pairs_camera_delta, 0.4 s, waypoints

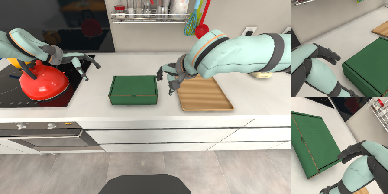R 72 -44 406, -4 60 80, -44 -73 52, 66, tips 12 0 105, 17 78 105, 3 79 105. L -230 -109 468, 54 66 52, -26 73 -64, 77, tips 13 6 104, 17 -85 105, 4 -84 105. Base. Head -2 42. Camera 1364, 0 -65 -76

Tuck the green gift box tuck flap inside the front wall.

done
